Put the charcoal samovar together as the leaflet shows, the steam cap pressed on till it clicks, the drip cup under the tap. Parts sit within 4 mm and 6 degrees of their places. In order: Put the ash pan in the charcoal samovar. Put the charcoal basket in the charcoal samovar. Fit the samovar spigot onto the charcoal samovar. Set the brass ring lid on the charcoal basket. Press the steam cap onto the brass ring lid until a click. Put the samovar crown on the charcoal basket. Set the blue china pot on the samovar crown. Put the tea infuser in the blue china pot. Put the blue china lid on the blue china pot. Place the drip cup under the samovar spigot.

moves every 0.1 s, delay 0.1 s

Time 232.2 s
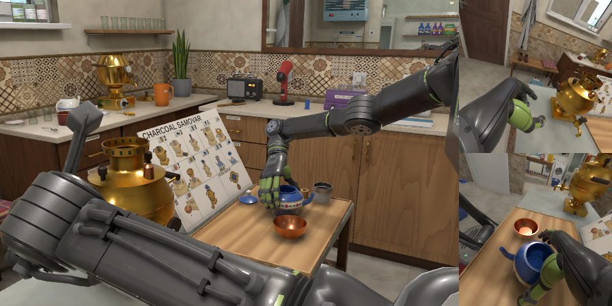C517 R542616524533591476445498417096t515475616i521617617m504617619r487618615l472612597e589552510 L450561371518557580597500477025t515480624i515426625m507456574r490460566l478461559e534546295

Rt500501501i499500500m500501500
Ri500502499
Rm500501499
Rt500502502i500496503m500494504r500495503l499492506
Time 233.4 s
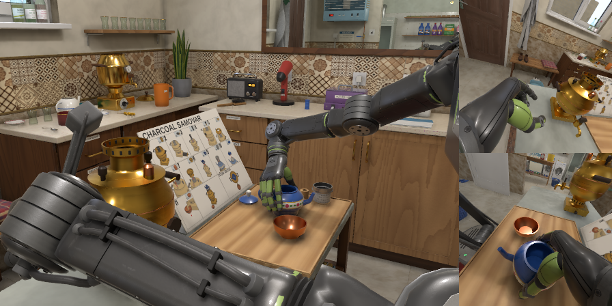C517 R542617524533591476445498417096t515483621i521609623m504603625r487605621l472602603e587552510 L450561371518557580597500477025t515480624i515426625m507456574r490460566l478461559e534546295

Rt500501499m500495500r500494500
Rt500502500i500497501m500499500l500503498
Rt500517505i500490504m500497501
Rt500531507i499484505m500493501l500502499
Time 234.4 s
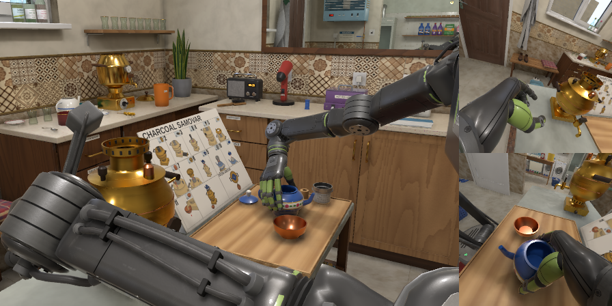C517 R542617524533591476445498417096t516490623i522606624m504602625r487598622l472603603e587552510 L450561371518557580597500477025t515480624i515426625m507456574r490460566l478461559e534546295

R501499499
R500488500500502500500
R499474499500504500500t499537503l500502499
R493465494500507500500
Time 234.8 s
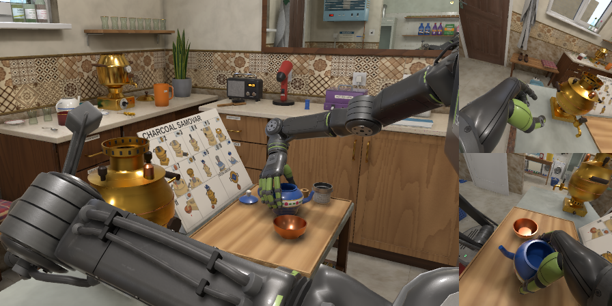C517 R541612524533591476443499418096t515490623i522605624m504602625r487598622l472605602e593553512 L450561371519557580597500477025t515480624i515426625m507456574r490460566l478461559e534546295

R485462487500511500500e522498511
R477462481500515500500
R472464478500518500500
R469465476500518501500
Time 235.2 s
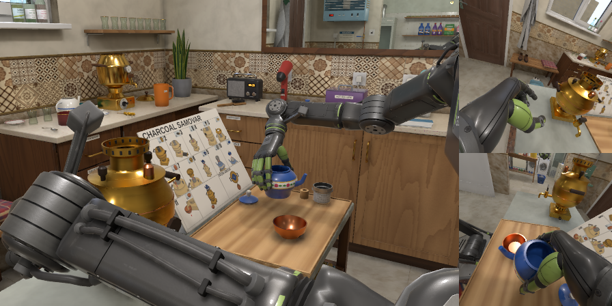C517 R534598517528591471430499429096t515490623i522605624m504602625r487598622l472606601e600553515 L451561371518557580597500477025t515480624i515426625m507456574r490460566l478461559e534546295

R468465475500518500500
R469465475500517500500
R469464475499517501500
R469464474499517501500
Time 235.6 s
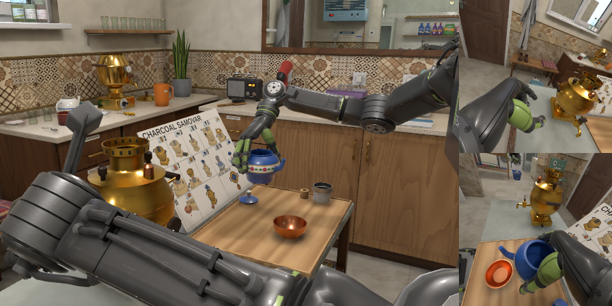C517 R518581505518591464412499452096t515490623i522605624m504602625r487598622l472606601e600552516 L450561371519557580597500477025t515480624i515426625m507456574r490460566l478461559e534546295

R469465474500517500500
R469465474500517500500t501536503i498477505
R469465474500518500500
R468466474500517500500
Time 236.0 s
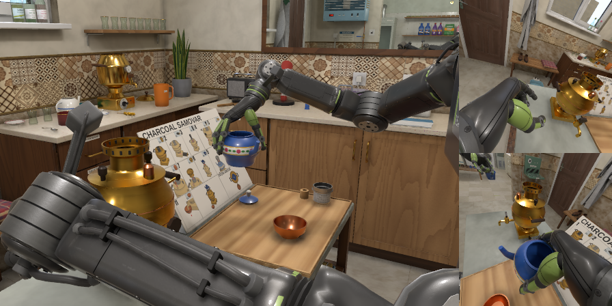C517 R506567495510591461404499473096t515490623i522607624m504602625r487598622l472606601e596551515 L450561371519557580597500477025t515480624i515426625m507456574r490460566l478461559e534546295

R467467473500517500500
R466469472500517500500
R466472471500517500500
R465474470500518501500
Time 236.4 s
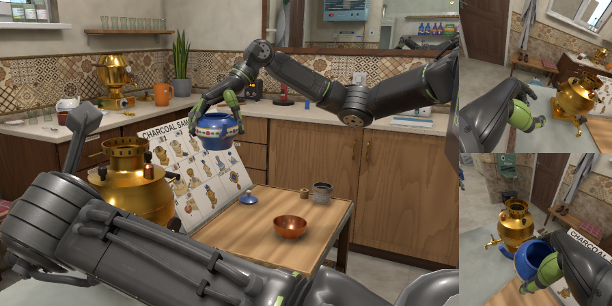C517 R489552481499591459400499501096t515490623i522607624m504602626r487598622l472606601e581545510 L450561371518557580597500477025t515480624i515426625m507456574r490460566l478461559e534546295

R464476469500518501500
R464477469500517500500
R463478469500517500500t501535503i498474505
R463478469500517500500
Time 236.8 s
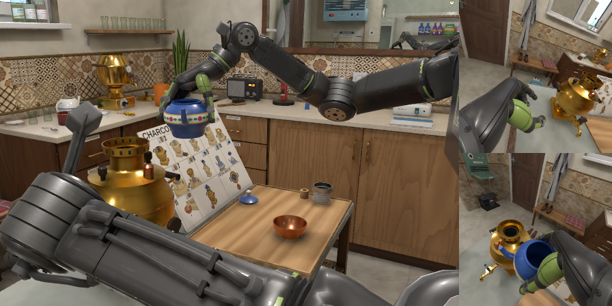C517 R475543470489591461403499523096t515490623i522607624m504602626r487598622l472606601e570541503 L450561371518557580597500477025t515480624i515426625m507456574r490460566l478461559e534546295

R464478468500517500500
R464479469501517500500
R465480470501518500500
R469485472500518501500
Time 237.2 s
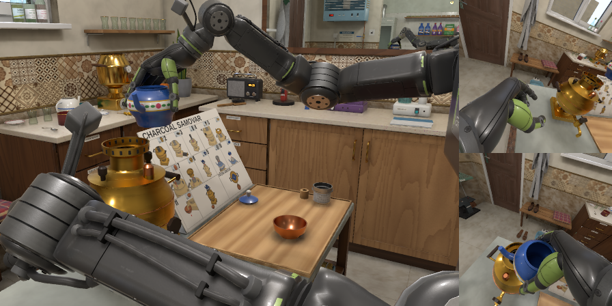C517 R458534456480591465412499547096t515489623i521605624m504601626r487598622l472606601e555530488 L450561370519557580597500477025t515480624i515426625m507456574r490460566l478461559e534546295

R474493477500517501500
R482507485501515500500
R491519492501512500500
R498522498500508500500
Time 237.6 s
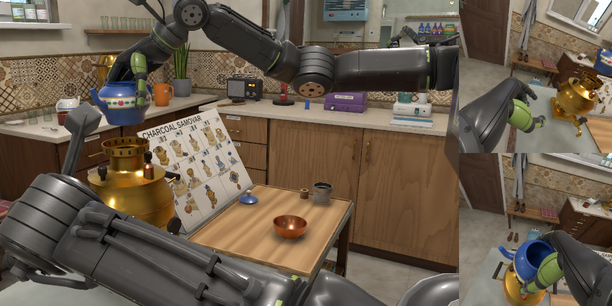C517 R446534446471591471426498568096t515489623i521605624m504601626r487598622l472606601e546522469 L450561370518557580597500477025t515480624i515426625m507456574r490460566l478461559e534546295

R501516500500505500500
hold
R503502500500501500500
hold
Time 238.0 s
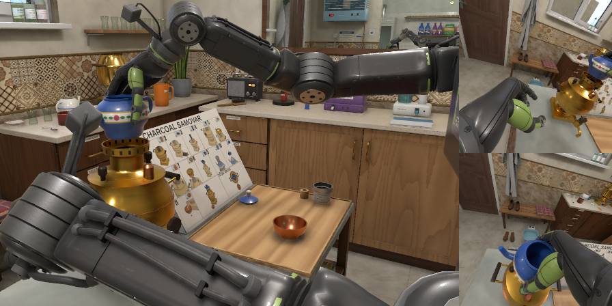C517 R446538446470591473430498571096t515489623i521605624m504601626r487598622l472606601e546524469 L450561371519557580597500477025t515480624i515426625m507456574r490460566l478461559e534546295

hold
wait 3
Rt501534504i498476505r502495500
R503500502
hold
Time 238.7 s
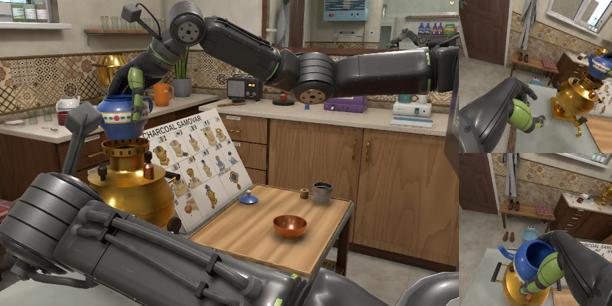C517 R446538446470591473430498571096t515489623i521606624m504601626r487597622l472606601e546524469 L450561370519557580597500477025t515480624i515426625m507456574r490460566l478461559e534546295

R503500502r501498500
Rm501489500r501500500
hold
R502500501
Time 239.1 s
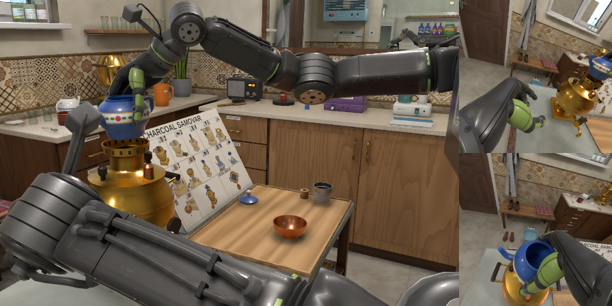C517 R446538447470591473430498571096t514488623i521606624m504600626r487598622l472606601e546524469 L450561371519557580597500477025t515480624i515426625m507456574r490460566l478461559e534546295

R501505502499501502500r501497501e502501503
R501509503499501504500
R502510503499501503500
R502508501
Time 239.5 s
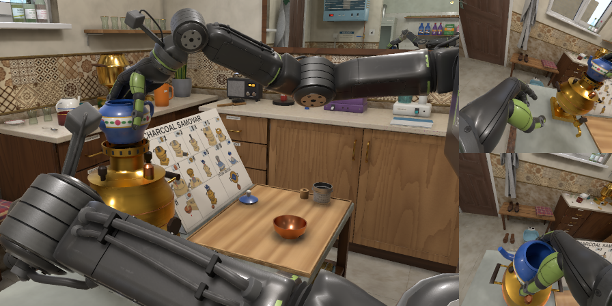C517 R446541447467590472430497572096t514488623i521606624m504600626r487597622l472606601e547526471 L450561370519557580597500477025t515480624i515426625m507456574r490460566l478461559e534546295

R502508501
R502509500
R502508501
R502508501
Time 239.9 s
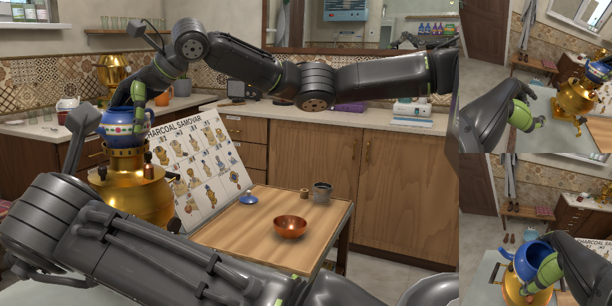C517 R446544447467590472431497572096t514488623i521606624m504600626r487597622l472606601e547529471 L450561370519557580597500477025t515480624i515426625m507456574r490460566l478461559e534546295

hold
Rt502535504i497475504r501497500
hold
hold
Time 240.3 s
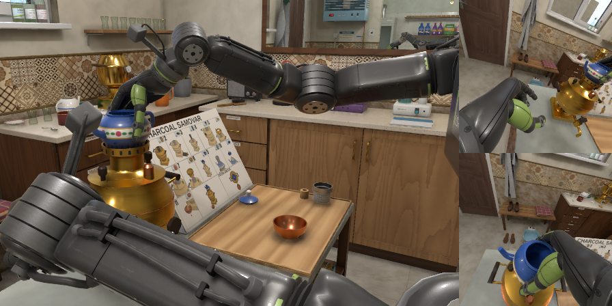C517 R446546447466590472431497572096t515488623i521604625m504600626r487597622l472606601e548530472 L450561370518557580597500477025t515480624i515426625m507456574r490460566l478461559e534546295

Ri497478504m501488500r501496500
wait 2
R502501501t500517503i499488503m500494500r501498500
Rt499500500i500499500m500499500r500500501
Rt500498500i500501500m500502500r500502500l500502499
R502501501t500496499i500502499m500504500r500504500l500505497
Rt500495498i500506497m500510497r500512497l500510492
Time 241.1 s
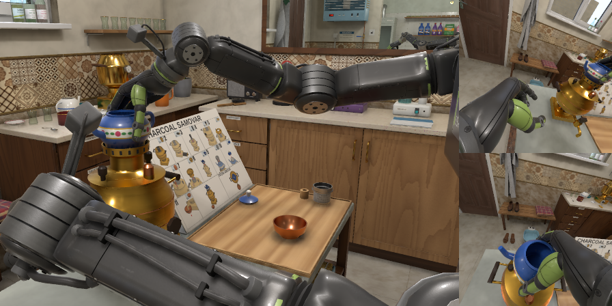C517 R446546447467590472431497572096t515485622i521607623m504602626r487598622l472607601e548530472 L450561370519557580597500477025t515480624i515426625m507456574r490460566l478461559e534546295

Rt498490493i500511493m500515493r500518494
Rt499491494i500512492m500510495r501513495l500505496
Rt499494494i500513491r501507496l499501499
Rt500500499i500503497l499499501
